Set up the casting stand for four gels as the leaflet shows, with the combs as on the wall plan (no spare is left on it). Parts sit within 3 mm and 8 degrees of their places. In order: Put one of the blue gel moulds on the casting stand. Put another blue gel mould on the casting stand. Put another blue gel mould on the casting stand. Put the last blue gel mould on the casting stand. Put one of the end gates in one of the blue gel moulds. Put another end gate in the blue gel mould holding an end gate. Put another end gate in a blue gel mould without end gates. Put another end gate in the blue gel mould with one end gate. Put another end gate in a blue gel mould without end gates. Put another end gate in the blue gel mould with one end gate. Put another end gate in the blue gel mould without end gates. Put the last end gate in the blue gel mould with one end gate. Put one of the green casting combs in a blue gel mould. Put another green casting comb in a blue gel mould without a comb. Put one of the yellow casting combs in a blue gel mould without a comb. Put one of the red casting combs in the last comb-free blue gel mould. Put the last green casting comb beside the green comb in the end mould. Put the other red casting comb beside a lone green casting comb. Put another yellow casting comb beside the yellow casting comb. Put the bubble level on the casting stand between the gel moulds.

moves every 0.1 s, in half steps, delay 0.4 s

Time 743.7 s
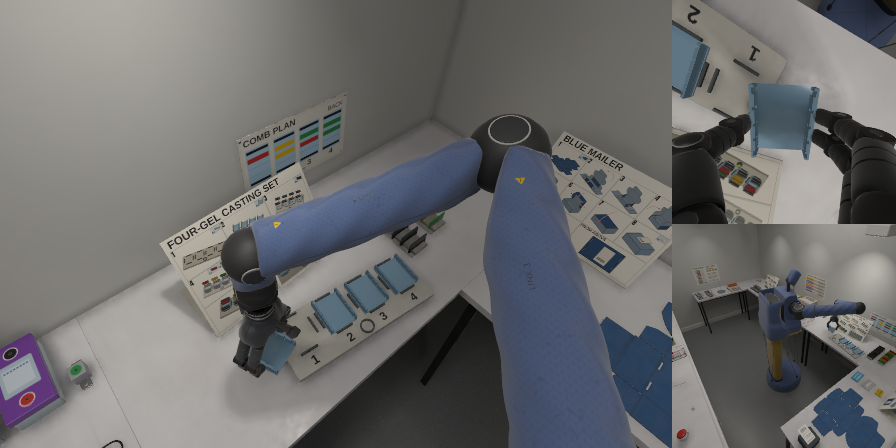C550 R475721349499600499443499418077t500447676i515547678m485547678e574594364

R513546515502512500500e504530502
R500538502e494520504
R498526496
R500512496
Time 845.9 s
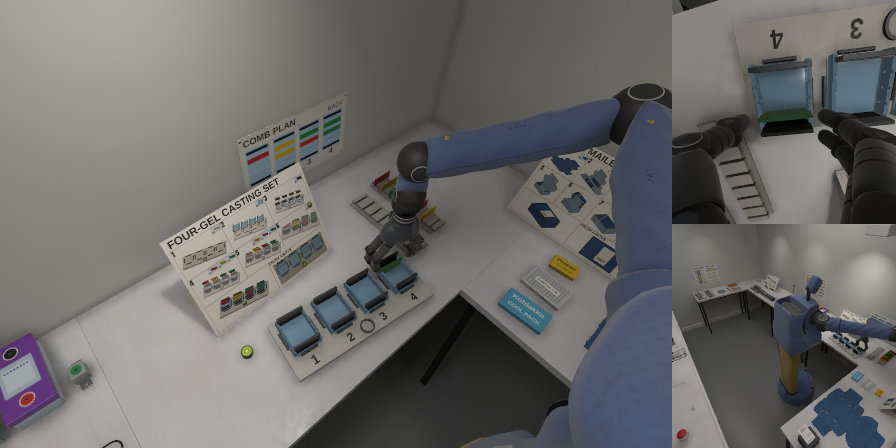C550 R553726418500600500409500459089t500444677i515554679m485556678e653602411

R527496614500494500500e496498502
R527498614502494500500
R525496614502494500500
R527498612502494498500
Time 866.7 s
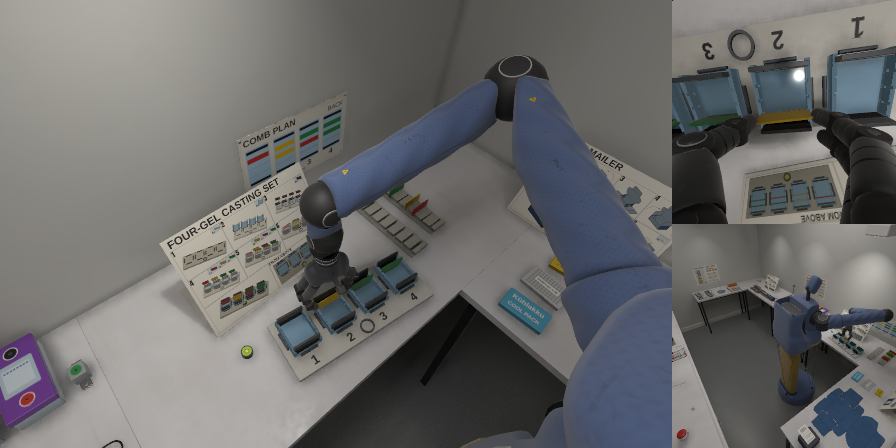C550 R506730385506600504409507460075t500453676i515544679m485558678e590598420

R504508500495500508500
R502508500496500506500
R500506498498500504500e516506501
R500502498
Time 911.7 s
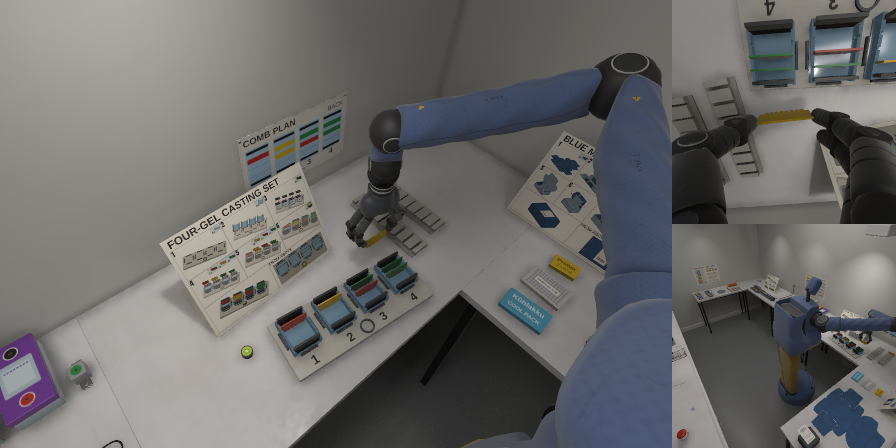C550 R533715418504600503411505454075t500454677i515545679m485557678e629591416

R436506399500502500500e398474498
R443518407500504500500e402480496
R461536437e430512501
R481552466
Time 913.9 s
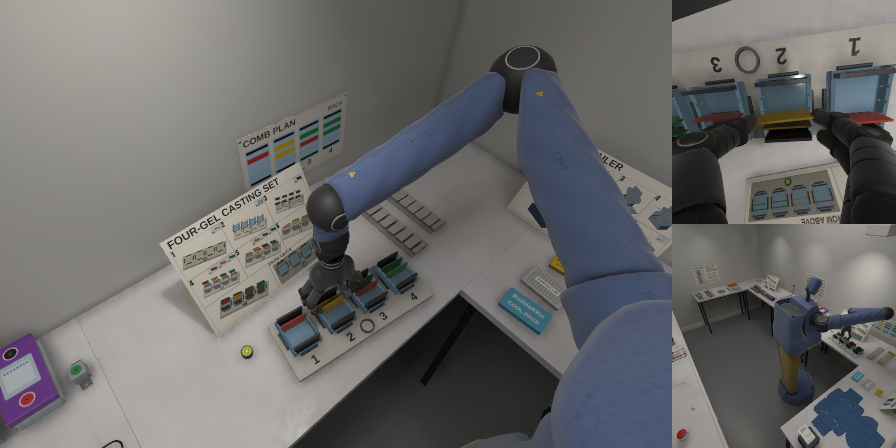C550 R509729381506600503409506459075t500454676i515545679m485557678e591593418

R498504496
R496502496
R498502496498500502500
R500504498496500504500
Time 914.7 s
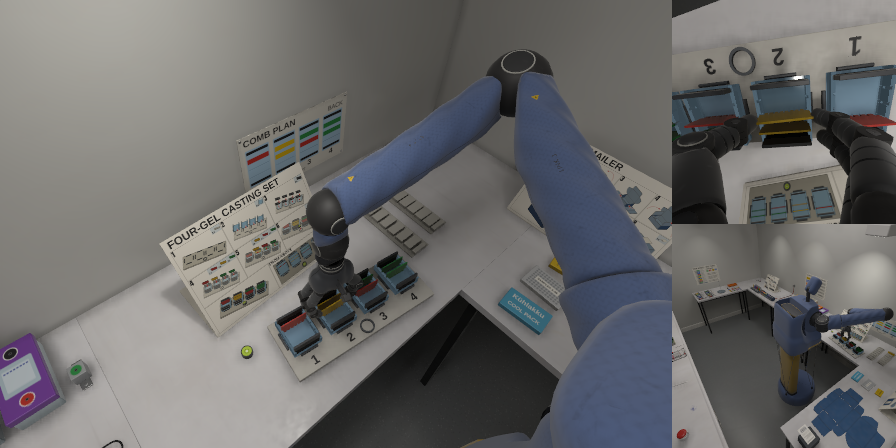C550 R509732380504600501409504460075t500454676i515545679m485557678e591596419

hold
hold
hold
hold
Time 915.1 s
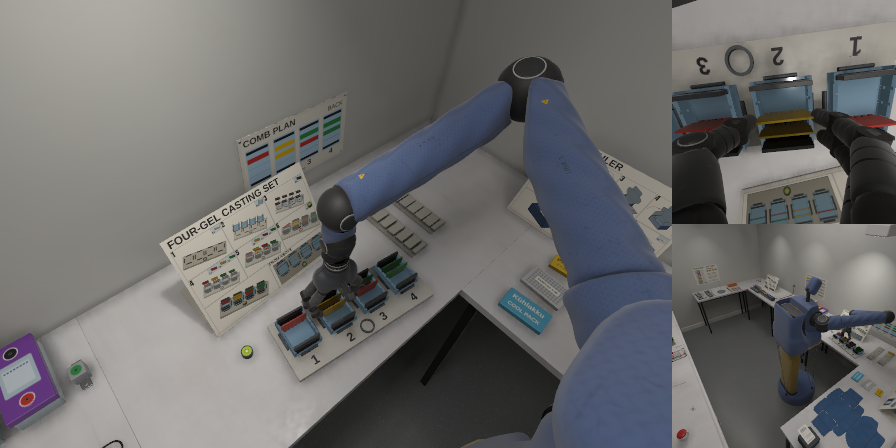C550 R510734380500600499409499459075t500454676i515545679m485557678e597599420

R500498498t500501500i500496500
Rt500500501i500499500
Rt500499500i500501500m500501500
Rt500498500i500502500m500503500
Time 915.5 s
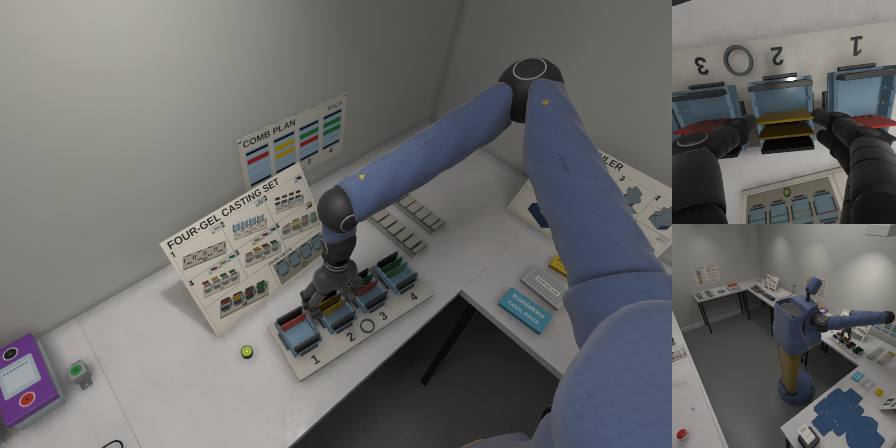C550 R510734380500600499409499460076t500453677i515545679m485557678e597599420

Rt500497499i500503500m500504500
Rt500496500i500504500m500504500
Rt500495500i500505500m500501500
Rt500496500i500505500m500498500
R498492498t500497500m500495500
R498472498i500502499m500494500e506480496
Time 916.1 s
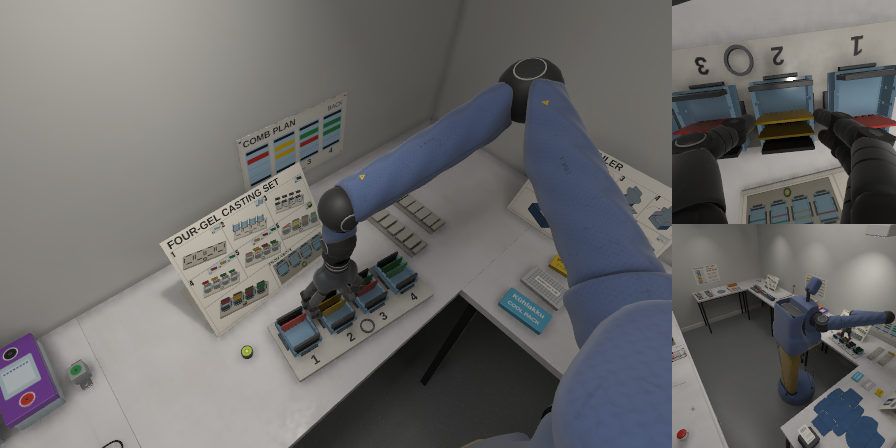C550 R510734380500600499409499460083t500449676i515548679m485561678e597599420

R494452494m500495500e506468494
R475436484e491462493
R452436472500498500500m500498500e463464491
R427458458e423476488
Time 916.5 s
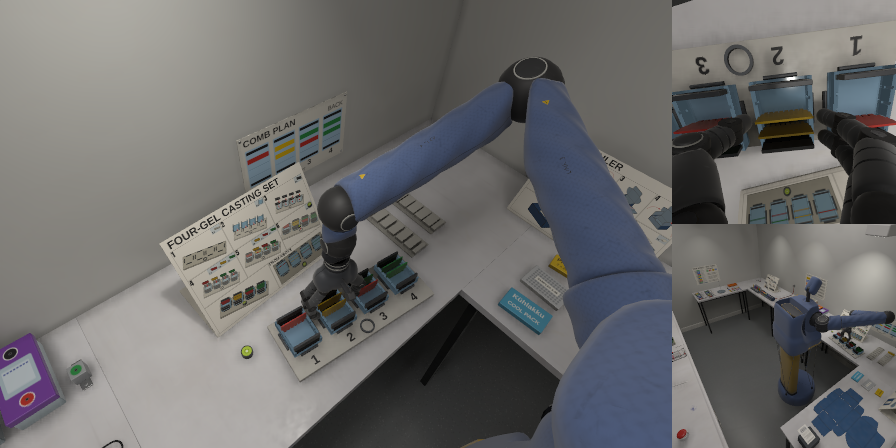C550 R510732381500600499409499459087t500445677i515553679m485557678e598597419

R408482447500498498500e395490486
R400494444502496500500e389502483
R400498444e393508480
R404502442500498500500e396510476
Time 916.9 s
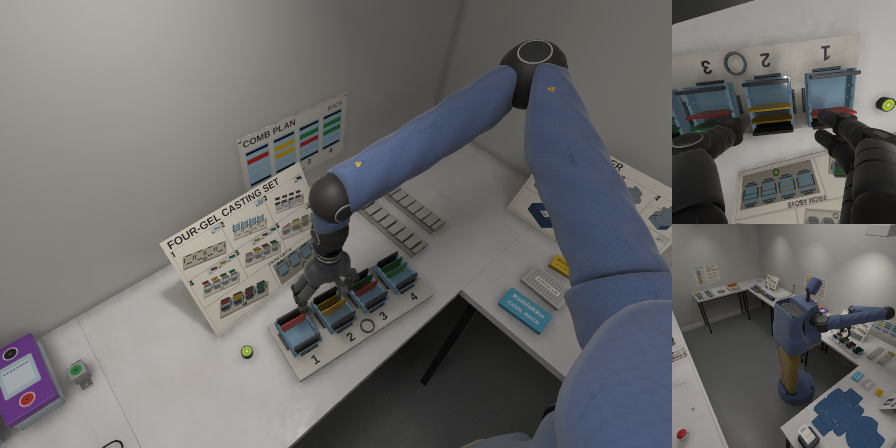C550 R500720375500600499409499459086t500445677i515553678m485554678e588589417

R406508444500496500500e398514472
R412520449e406526473
R421532454502498502500e418534475
R439538463e433536479
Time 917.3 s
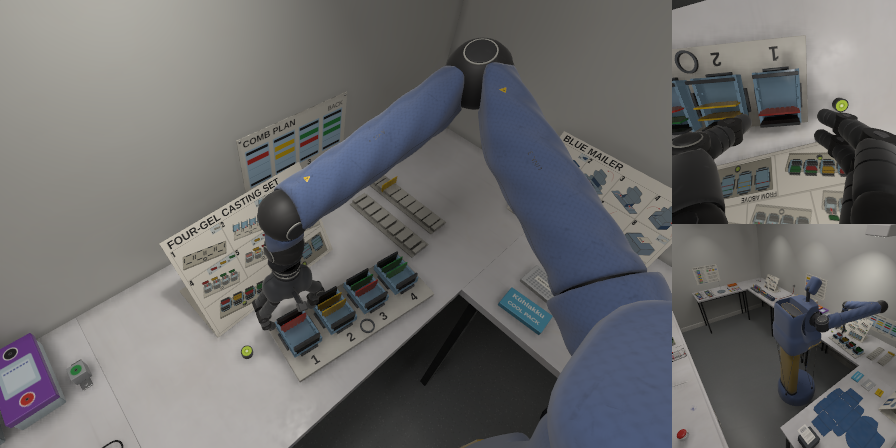C550 R478720363501600499410500457086t500445677i515553678m485554678e562589412

R456534472500498502500e453532484
R471526482
R483516489
hold
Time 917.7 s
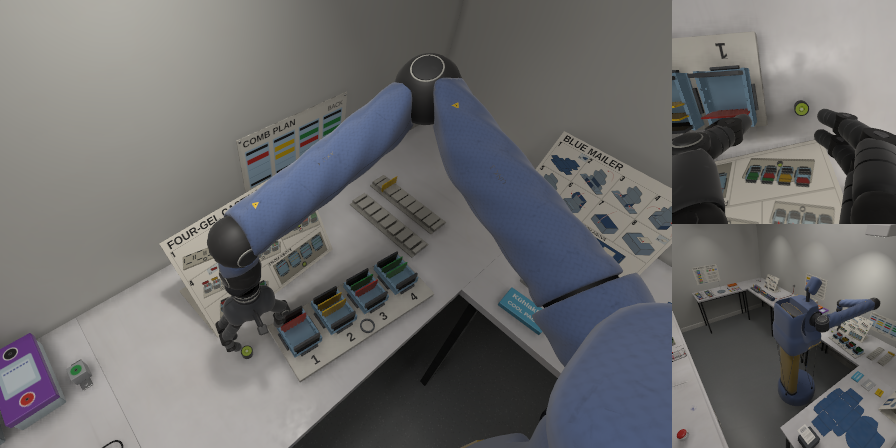C550 R460726353501600500411501455086t500445677i515553678m485554678e542595405

R498502496
hold
R500498498
R500502498t500506500i500494500m500494500
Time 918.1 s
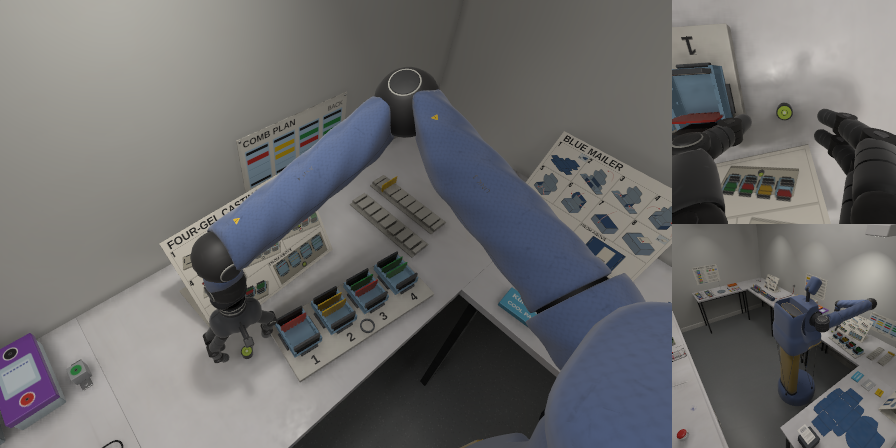C550 R456731351500600500411500454086t500445677i515553678m485554678e537598404

R502518500t500512500i500488500m500488500
R502534500t500512500i500488500m500488500
R500542500t500512500i500488500m500488500
R500542498t500512500i500488500m500488500e492528499
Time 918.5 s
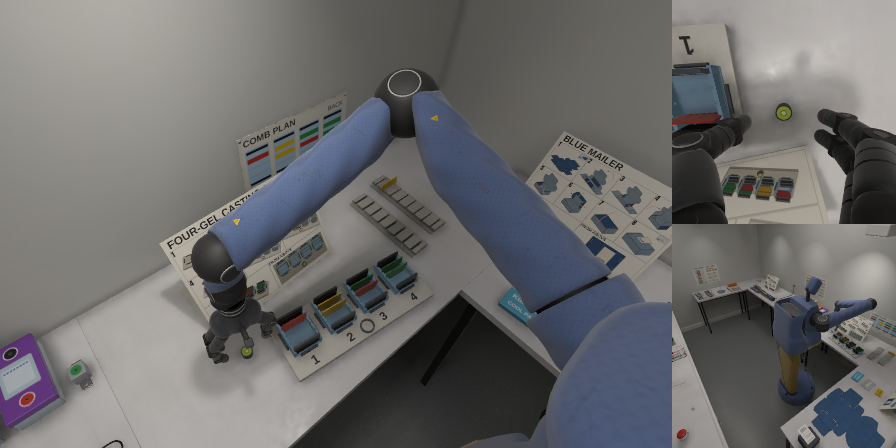C550 R456731351500600500411500454084t500446677i515552678m485553678e537599404

R500534498t500501500i500499500m500499500
R500522498t500505499i500497500m500496499
R500510498t500505500i500495500m500495500
Rt500505500i500495500m500495500
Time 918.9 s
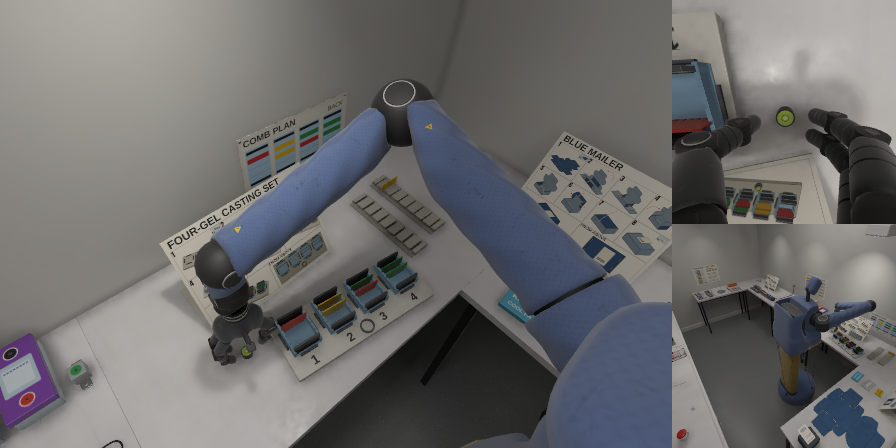C550 R456741351500600499411500454053t500462677i515537678m485538678e536605404

Rt500500501i500500501m500500501
Rt500504499i500497499m500497499
Rt500506500i500494500m500494500
Rt500512500i500488500m500487500
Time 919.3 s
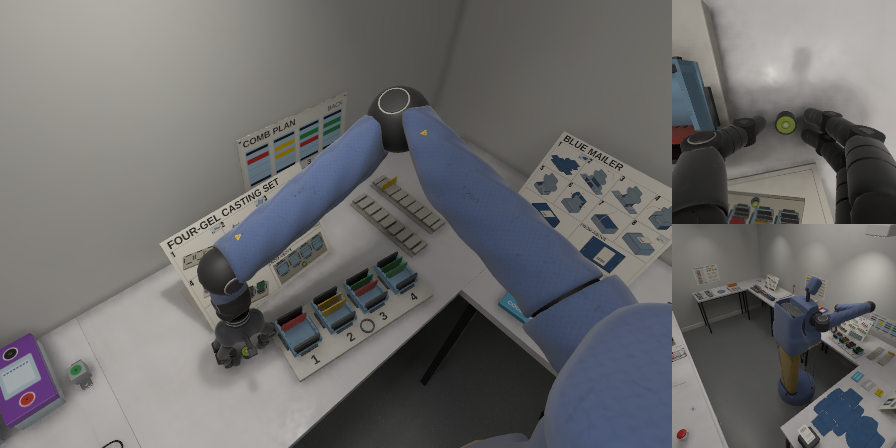C550 R456744351500600500411500454043t500467677i515532678m485533678e535607404

Rt500511500i500489500m500488500
Rt500502500i500499500m500498500
Rt500505499i500496499m500496499
Rt500509497i500494498m500494498
R500492498t500510496i500492497m500492497
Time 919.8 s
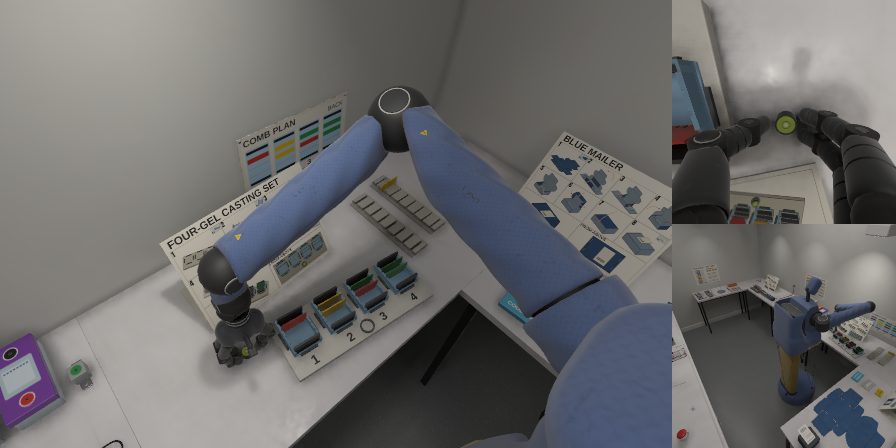C550 R456744351500600500411500454027t500475677i515525678m485525678e535607404

R500472498t500509497i500492498m500492498
R504448498m500492498
R516422501502496500500
R536412507500490500500m500493498e543434509
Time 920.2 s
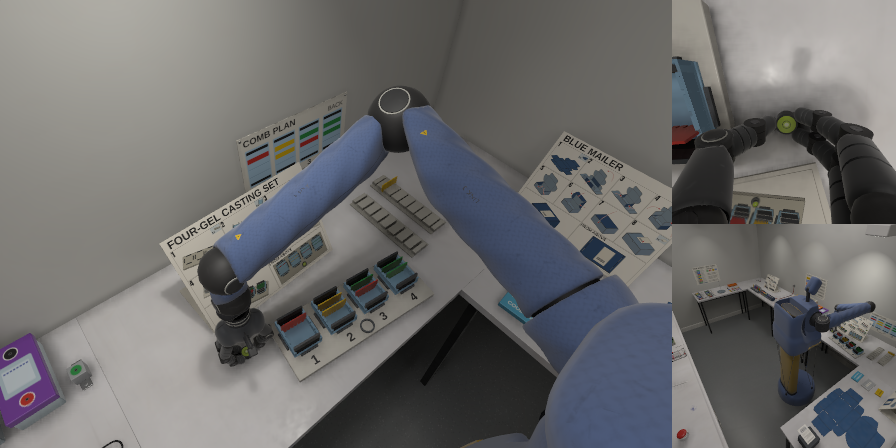C550 R456744351500600500411500454020t500479676i515522678m485521678e536607404

R567430515500488498500
R595458521500486498500
R608482525500486500500e600482534
R612494527500486498500e604490534
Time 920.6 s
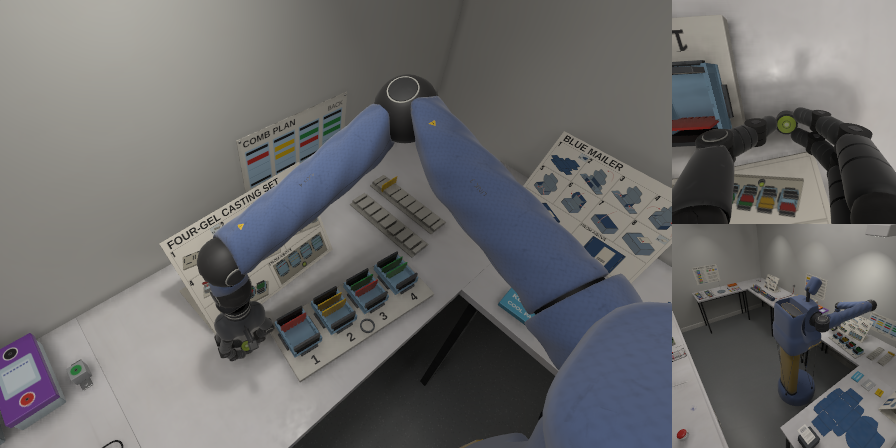C550 R459731352499600500412500452019t500479676i515521678m485520678e542596406

R612498525498486498500e604496528
R610500525500486498500e606494524
R610498525500486498500e611498521
R611498523500488498500e617500517
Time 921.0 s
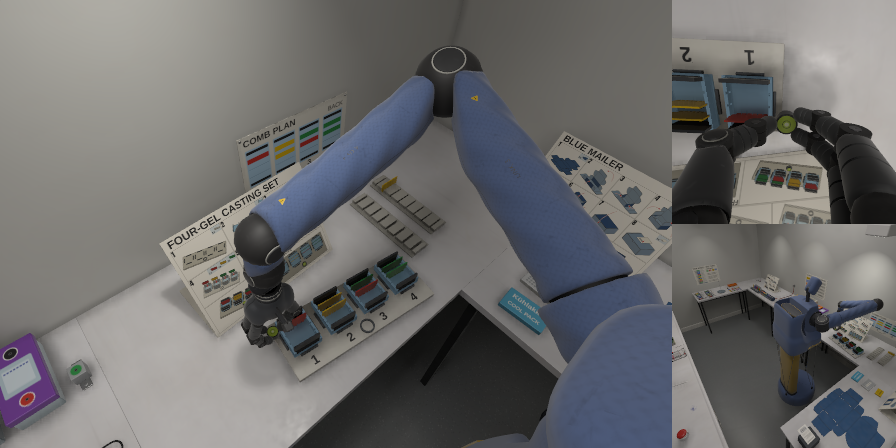C550 R480723357499600501418499443019t500479676i515521678m485520678e563590412

R610498525500488498500e619502511
R610500525500486498500e622506506
R603508522500488498500e618514503
R589524517500490498500e602526502
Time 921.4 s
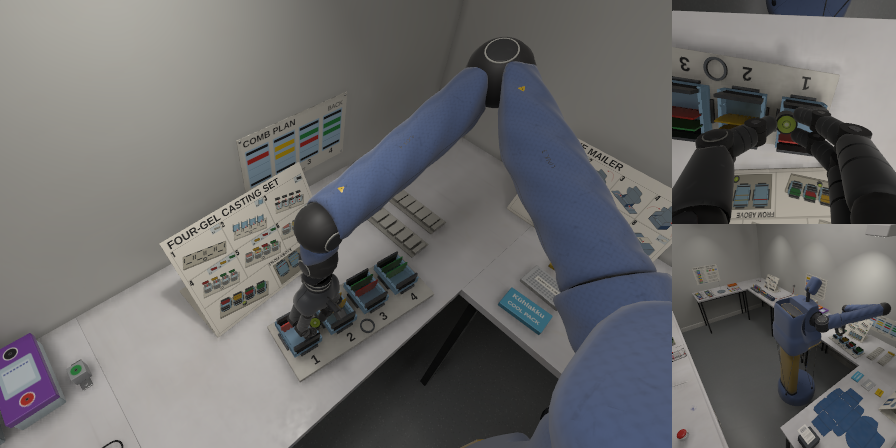C550 R505723363499600500424500435019t500479676i515521678m485520678e588589417

R551544510e554538504
R520552502500498498500e513542507
R502542498e496534506
R498526498
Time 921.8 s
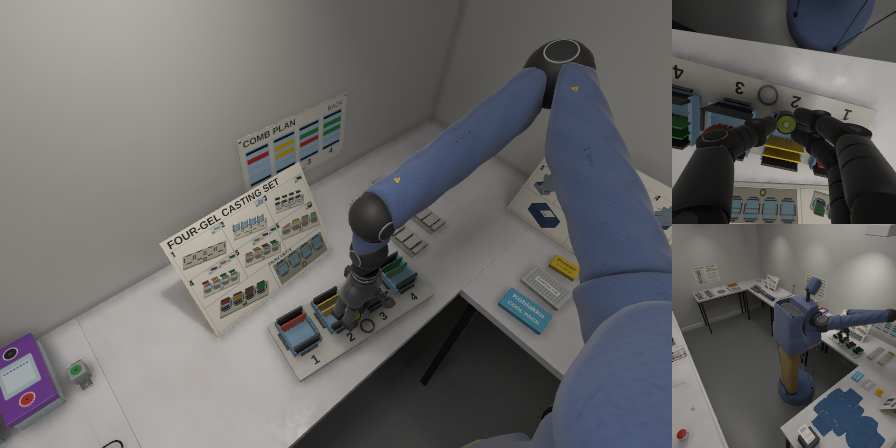C550 R529725369499600500431499428019t500479676i515521678m485520678e614591418

R500510498
hold
hold
hold
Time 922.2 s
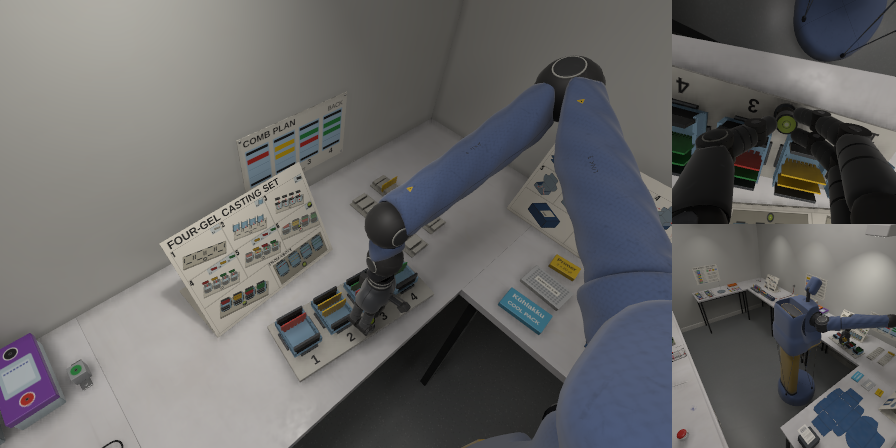C550 R534735370500600500432500427019t500479676i515521678m485520678e614598419

hold
R498498498
R496498496
hold
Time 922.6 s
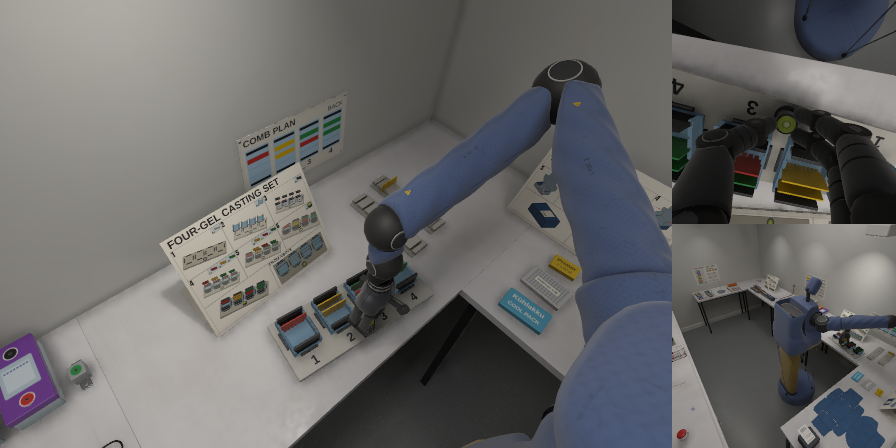C550 R534736370500600500432500427019t500479676i515521678m485520678e614599419

hold
hold
R500498498502500502500
R502502498504500506500
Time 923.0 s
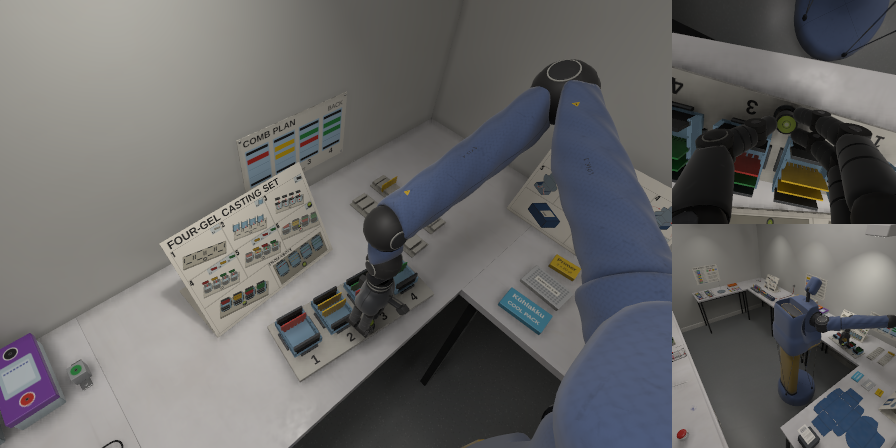C550 R534736370500600500432500427019t500479676i515521678m485520678e613599419

R502504498503500508500
R502504498503500508500
R500502498504500506500
R500502496
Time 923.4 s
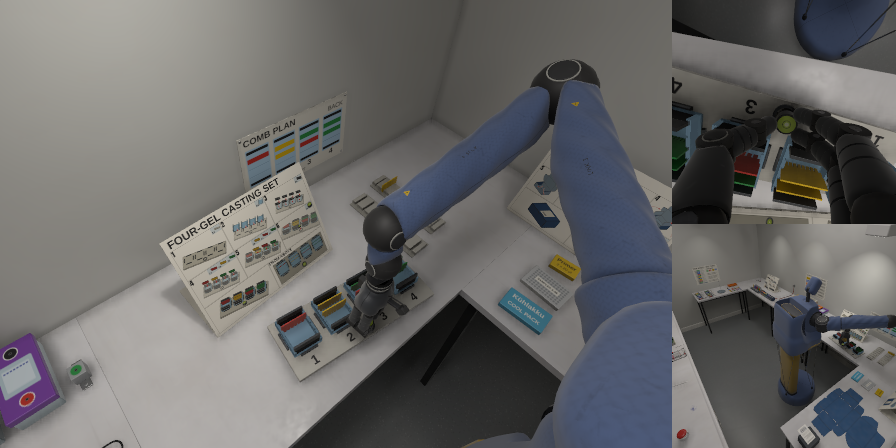C550 R534736370499600501432500427019t500479676i515521678m485520678e615599419

R498502496
R500502496500500498500
R500502498496500494500
R498502500491500489500
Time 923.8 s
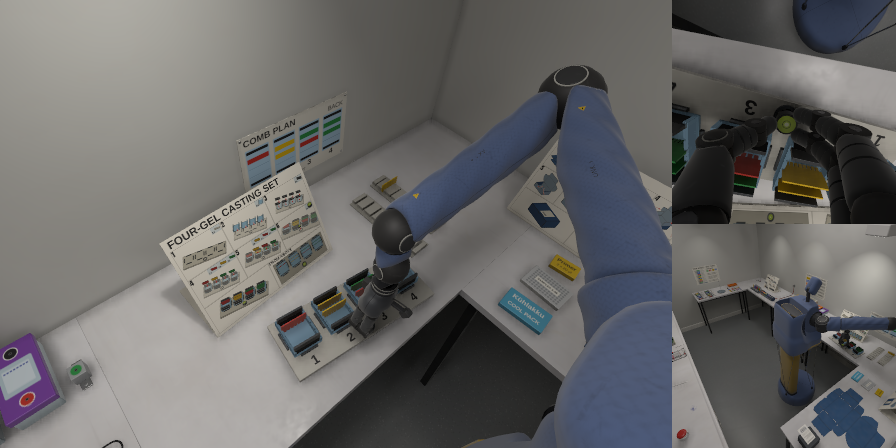C550 R534738370494600503432498427019t500479676i515521678m485520678e619602419

R496500500493500491500
hold
hold
hold
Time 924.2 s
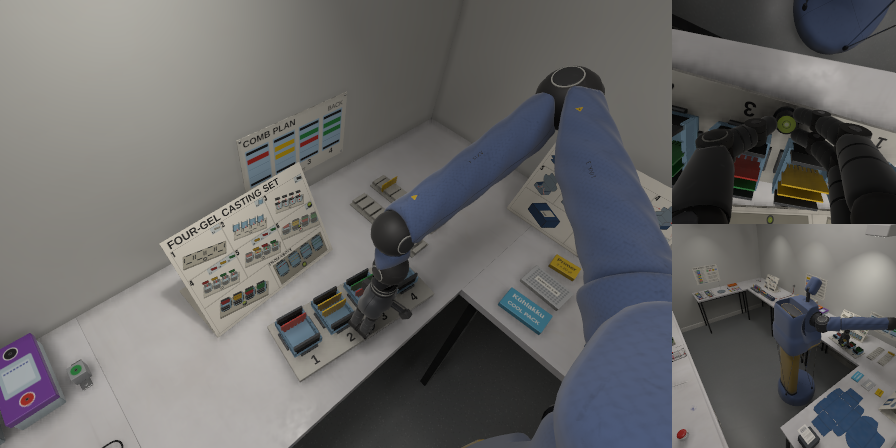C550 R534739370497600501432498427019t500479676i515521678m485520678e616602420

hold
Rt500506498i500495498m500496498
Rt500501500i500499500m500499500
Rt500499500i500501500m500501500
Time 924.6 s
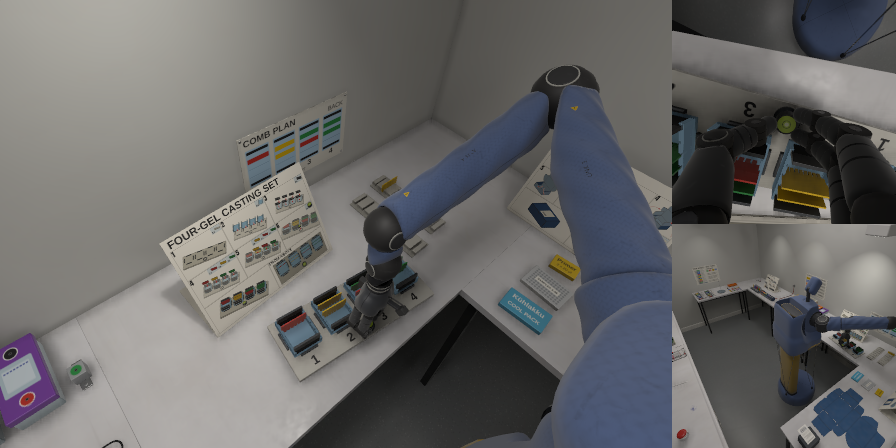C550 R534739370499600498432498427019t500479676i515521678m485520678e615601420

Rt500498500i500502500m500502500
Rt500497500i500504500m500504500
Rt500494500i500506500m500506500
Rt500486500i500513500m500513500
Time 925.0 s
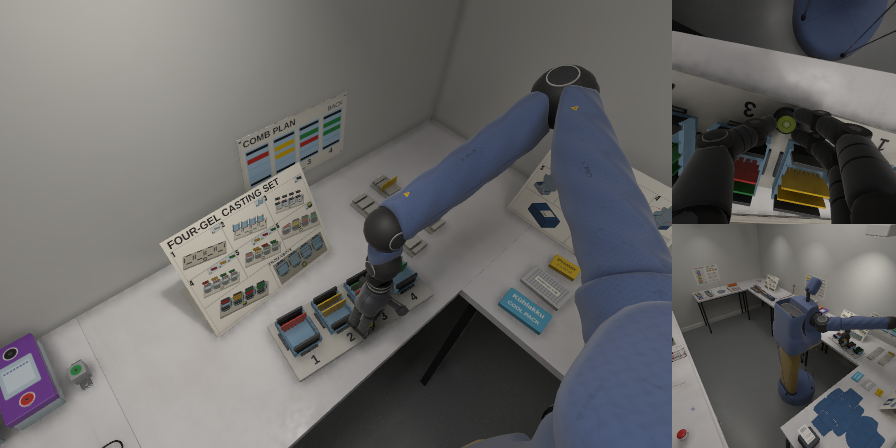C550 R534739370499600498432498427021t500478677i515522678m485521678e615601420

Rt500479500i500520500m500520500
Rt500482500m500517500
hold
hold
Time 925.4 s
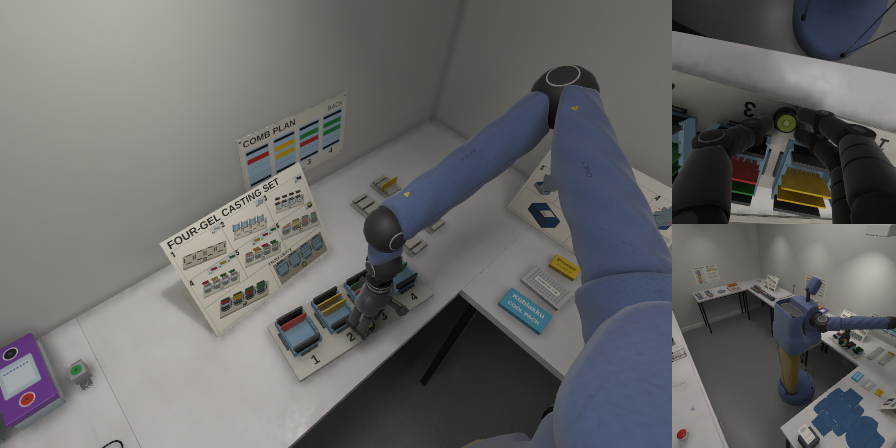C550 R534739370499600498432498427042t500468677i515532678m485531678e615601420

hold
R500490498
R500470498e512480495
R498444498e521460494
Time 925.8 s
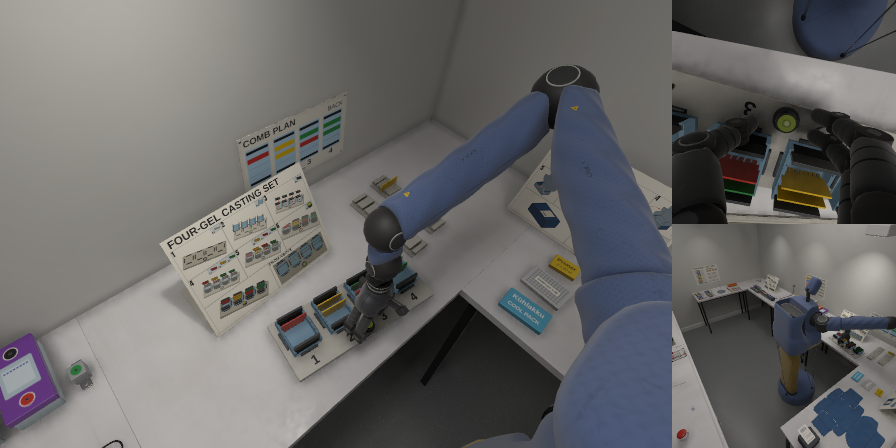C550 R534739370499600498432498427069t500454677i515545678m485545678e615601420

R498414498e531442488
R502394494e537432483
R509390483e540430479
R512396475e534434477
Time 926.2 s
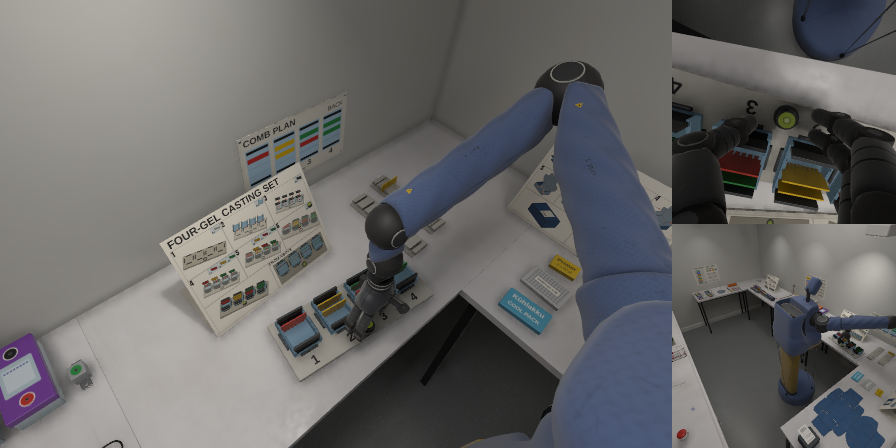C550 R534733370499600498432498427070t500453677i515545678m485545678e617596419

R515416467e530448480
R517438467e525462484
R514458473
R510476479
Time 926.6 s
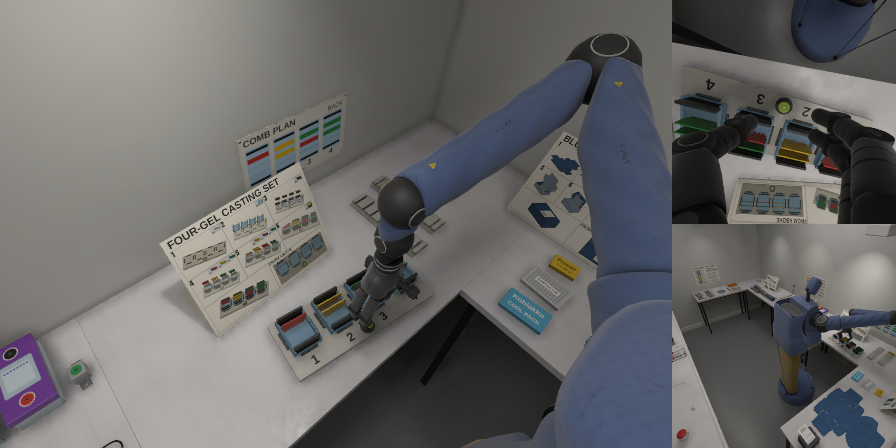C550 R536707367499600499432498427070t500453677i515545678m485545678e624581414

R505488488
hold
hold
hold
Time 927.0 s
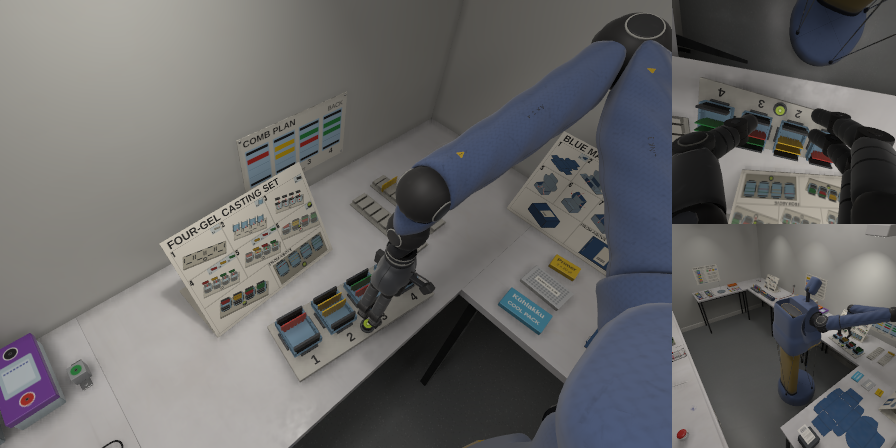C550 R539700362499600499432498427070t500453677i515545678m485545678e626574411

hold
hold
R500498496
hold
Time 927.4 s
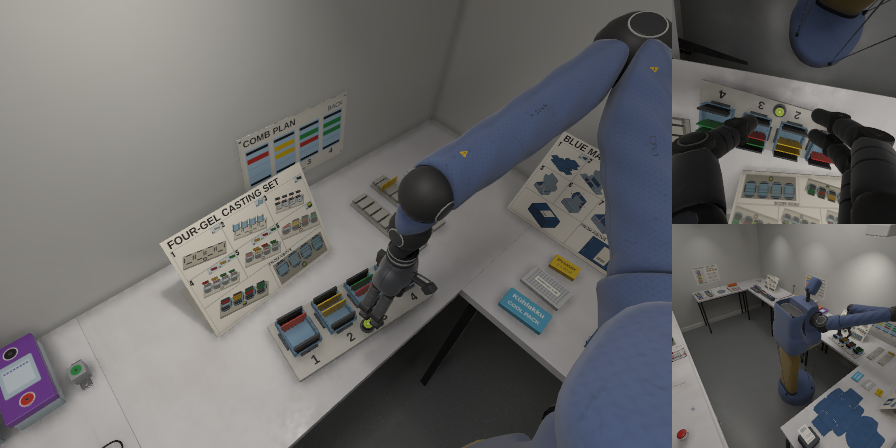C550 R539699362499600498432498427070t500453677i515545678m485545678e627574411

hold
hold
hold
hold
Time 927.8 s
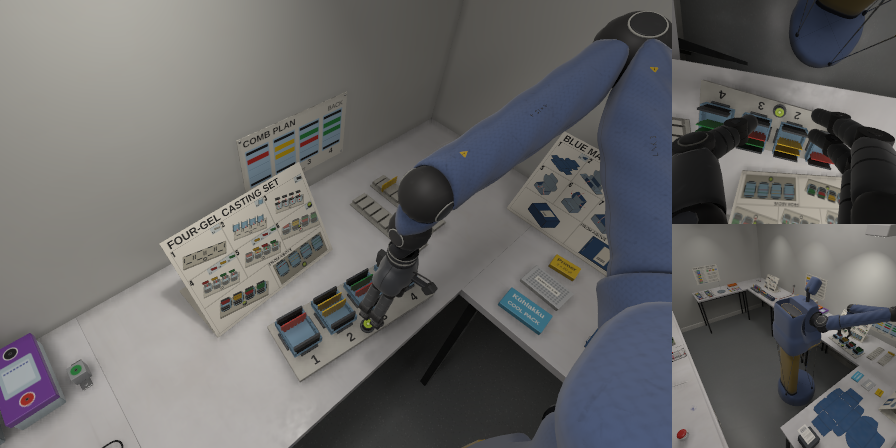C550 R539699361499600498432498427070t500453677i515545678m485545678e627574411

hold
hold
hold
hold
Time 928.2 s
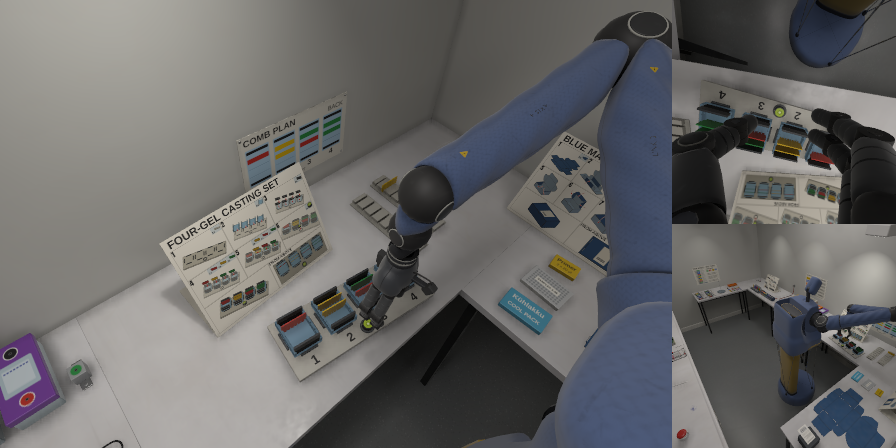C550 R539699361499600498432498427070t500453677i515545678m485545678e627574411

done
